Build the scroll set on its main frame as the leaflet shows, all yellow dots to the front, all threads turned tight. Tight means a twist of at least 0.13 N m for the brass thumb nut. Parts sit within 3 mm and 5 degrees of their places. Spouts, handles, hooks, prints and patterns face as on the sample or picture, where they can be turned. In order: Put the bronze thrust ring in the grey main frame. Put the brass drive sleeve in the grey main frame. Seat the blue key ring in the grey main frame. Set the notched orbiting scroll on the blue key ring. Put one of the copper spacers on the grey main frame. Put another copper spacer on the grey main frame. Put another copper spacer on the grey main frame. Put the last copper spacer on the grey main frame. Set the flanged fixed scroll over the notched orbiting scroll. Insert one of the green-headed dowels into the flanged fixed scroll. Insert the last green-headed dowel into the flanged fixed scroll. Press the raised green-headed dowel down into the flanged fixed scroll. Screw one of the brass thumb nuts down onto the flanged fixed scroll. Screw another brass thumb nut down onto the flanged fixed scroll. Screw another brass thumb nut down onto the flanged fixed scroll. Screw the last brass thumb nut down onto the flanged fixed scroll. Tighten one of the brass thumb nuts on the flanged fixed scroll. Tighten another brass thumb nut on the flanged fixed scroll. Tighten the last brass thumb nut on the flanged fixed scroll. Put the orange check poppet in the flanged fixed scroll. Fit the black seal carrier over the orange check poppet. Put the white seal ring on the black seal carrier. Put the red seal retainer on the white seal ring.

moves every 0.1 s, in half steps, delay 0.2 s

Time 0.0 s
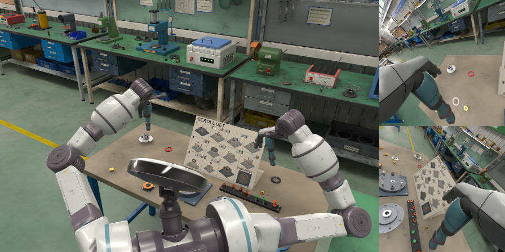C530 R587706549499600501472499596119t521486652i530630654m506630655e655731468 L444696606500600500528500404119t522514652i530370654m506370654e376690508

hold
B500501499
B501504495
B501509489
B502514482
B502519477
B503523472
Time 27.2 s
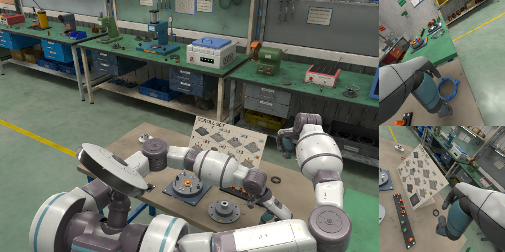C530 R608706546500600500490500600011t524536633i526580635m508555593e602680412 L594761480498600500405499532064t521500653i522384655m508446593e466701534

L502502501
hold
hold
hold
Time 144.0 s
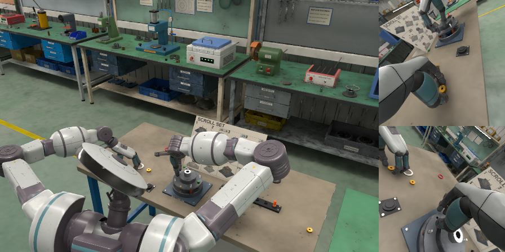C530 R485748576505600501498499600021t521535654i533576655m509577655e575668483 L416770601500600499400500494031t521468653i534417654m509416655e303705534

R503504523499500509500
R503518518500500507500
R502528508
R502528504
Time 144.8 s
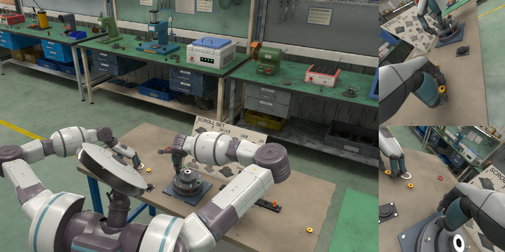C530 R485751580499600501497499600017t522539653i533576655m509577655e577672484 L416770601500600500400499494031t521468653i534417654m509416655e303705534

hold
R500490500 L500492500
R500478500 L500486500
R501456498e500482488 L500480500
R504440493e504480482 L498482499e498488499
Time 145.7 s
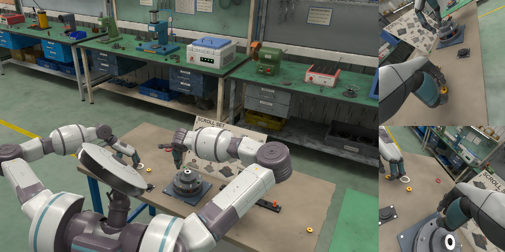C530 R486741578499600501498499600017t522539653i533576655m509577655e578669480 L416766601500600500400500494031t521468653i534417654m509416655e303703533

R553494410497500501500e555518410
R553502410e554526409
R548512422e545530419
R536518438
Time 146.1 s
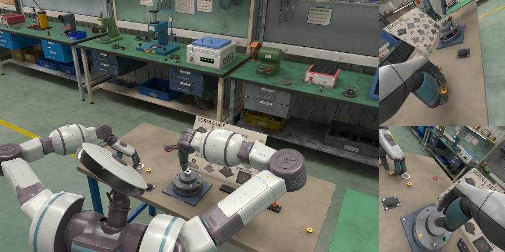C530 R495735563499600501498499600017t522539653i533576655m509577655e587668464 L416766601500600500400500494031t521468653i534417654m509416655e303703533

R521520461
R510516480
R503510495
hold
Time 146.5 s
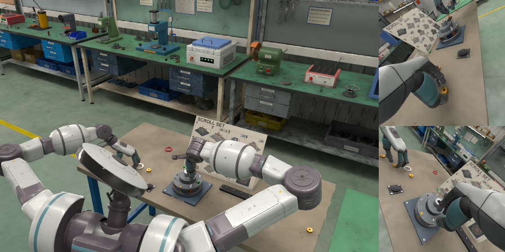C530 R503739550499600501498499600017t522539653i533576655m509577655e595674450 L416766601500600500400500494031t521468653i534417654m509416655e303703533

hold
hold
L500496500
L500494500
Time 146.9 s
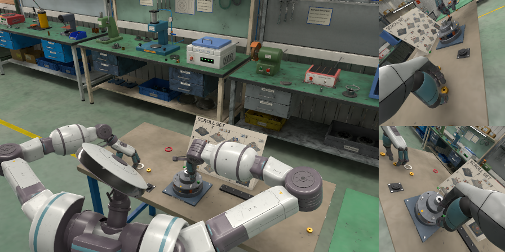C530 R503740550499600500498500600017t522539653i533576655m509577655e595674450 L416766601500600500400499494031t521468653i534417654m509416655e303703533

L500494500
L500496500
L500496500
hold
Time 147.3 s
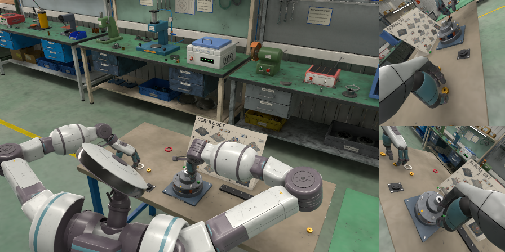C530 R503740550499600500498500600017t522539653i533576655m509577655e595674450 L416765601500600500400499494031t521468653i534417654m509416655e303703533

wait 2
Lt500501501i500498501m500501500
Lt500511502i498489502m499511493
Lt500522503i495472503m498523473
Lt500535500i491462499m499525455
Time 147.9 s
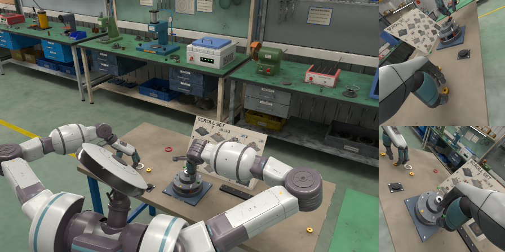C530 R503740550499600500498500600017t522539653i533576655m509577655e595674450 L416765601500600500400499494034t521470654i533413655m509419653e303703533

Lt500535497i492470497m500515452
Li493485496m501506467
Li496494498m501501486
Lt500505499i498495499m501501494
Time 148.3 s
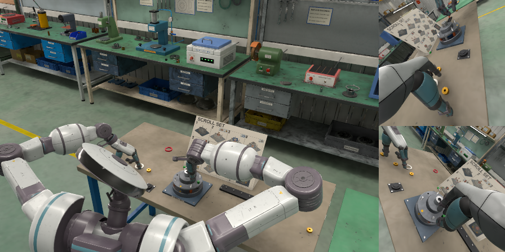C530 R503740550499600500498500600017t522539653i533576655m509577655e595674450 L416765601500600500400499494075t521506654i525377655m508444603e303703533

hold
hold
hold
L507496500t500495501i499503501
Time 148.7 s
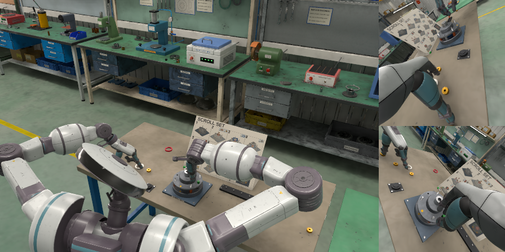C530 R503740550499600500498500600017t522539653i533576655m509577655e595674450 L416765601500600500400499494085t521514652i522372653m509445593e303703533

L518490502500502500500t500492501i499506501
L540486503503508499500t500489501i499509501
L562486505504512498500t500488501i500509500
L586488506504518498500i500506499e560488548
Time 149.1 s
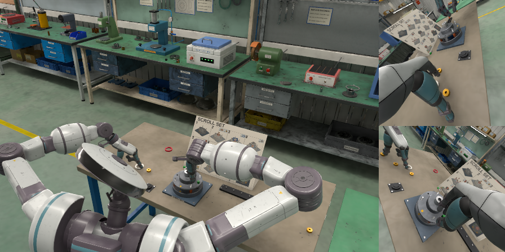C530 R503739550499600500497500600017t522539653i533576655m509577655e595674450 L419763602500600500400500496074t521507653i521382656m509445593e305703535

L599490507506520499500e572486551
L605490508507522497500t500498498i500504499e579490555
L608488508508522495500t500495499i500507499e582494550
L604500507507522497500t500492500i500509496e583502548
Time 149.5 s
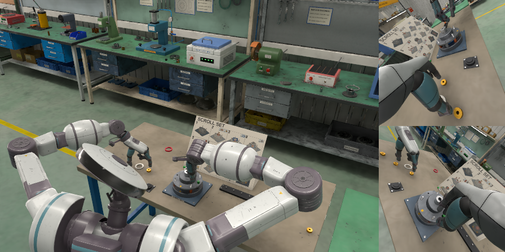C530 R503739550499600500498500600017t522539653i533576655m509577655e595674450 L436761603501600503400501508061t521498654i521388655m509445593e314701543

L606492511508520498500t500491499i501510491e585500545
Re503510499 L602512506507520500500t501490493i502510486e590508544
L606510506507520497500t502489486i503509485e589510538
L605508508507522497500t502490482i501503492e596508535
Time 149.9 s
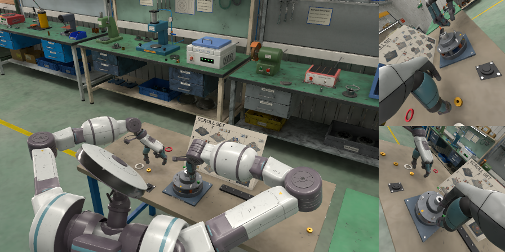C530 R503740549499600500498500600017t522539653i533576655m509577655e594674450 L457761605503600507403502523046t521489653i522401648m509445593e332701553

L603522504507522500500t501495490i501503495e600516533
L602518509508520498500t500497494i500499500e598512527
L601520508508520498500t500496500i501504499m500501498e599514523
L586520506508518498500t500500499i500500499m500501500e584516516
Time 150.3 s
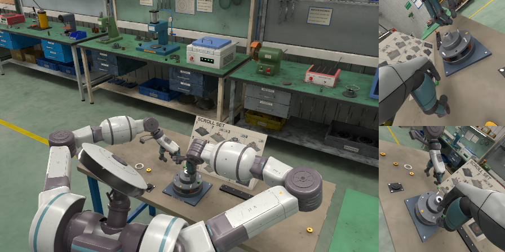C530 R503739550499600500498500600017t522539653i533576655m509577655e595674450 L479763607506599511407501538031t524477636i524408636m509445593e352703561

L568520504507514500500t500499501i500502500e566518510
L540518503t501494499i501506498m500500497e539512505
L520514503503504499500t500499497i500500499m500499500e524504503
L506508501e507502500
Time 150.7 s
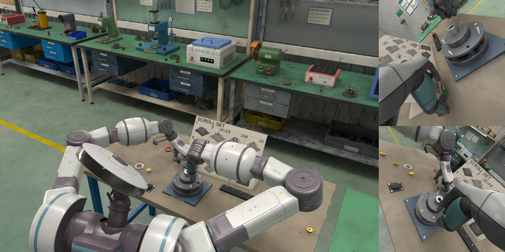C530 R504740550499600500498500600017t522539653i533576655m509577655e595674450 L496767609508599514412500548026t524475636i525410636m509446592e372706566

Lt500503498m500500502
hold
hold
hold
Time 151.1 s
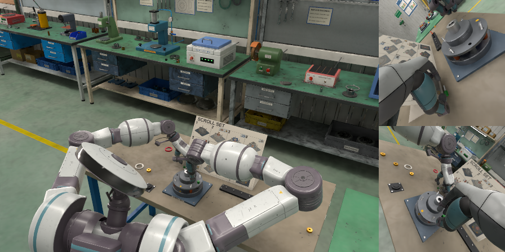C530 R503740550499600500497500600017t522539653i533576655m509577655e595674450 L497768609508599515413500549027t524475633i525409635m509446593e373707566

L500502500
L499506502
L499512502500502500500
L501518503
L501520503500502500500
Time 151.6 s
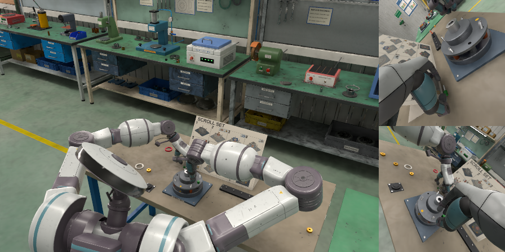C530 R503740550499600500497500600017t522539653i533576655m509577655e595674450 L496769609508599515413500549027t524475633i525409635m509446593e372707566

L501520503500502500500
L501518503
L502516501
L500510500
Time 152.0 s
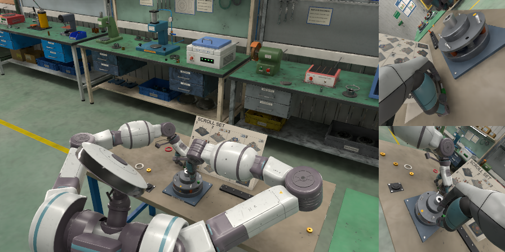C530 R503740550499600500498500600017t522539653i533576655m509577655e595674450 L497773609508599515414500550027t524475633i525409635m509446593e373710566

L500506500
hold
hold
Lt500497500i500503500
Lt500495500i500504500
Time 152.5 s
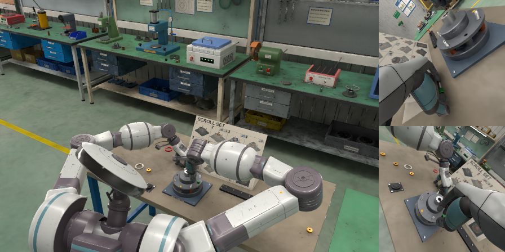C530 R503739550499600500498500600017t522539653i533576655m509577655e595674450 L497775609508599515414500550027t524475633i525409635m509446593e374711566

Li500504501
Li500504501
Lt500498501i500504501
Lt500498500i501505500
Lt500498500i501505500
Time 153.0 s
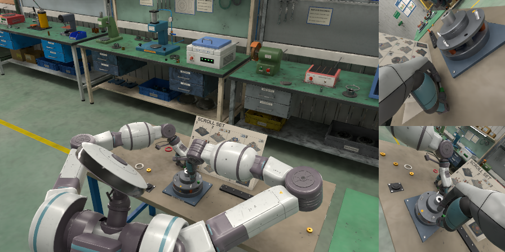C530 R503739550499600500498500600017t522539653i533576655m509577655e595674450 L497775609508599515414500550021t524470633i525413635m509446593e374711566

Lt500502500i500501500
Lt500500499i500501499m500500498
Lm500500496
L497502501t500497499i500502500
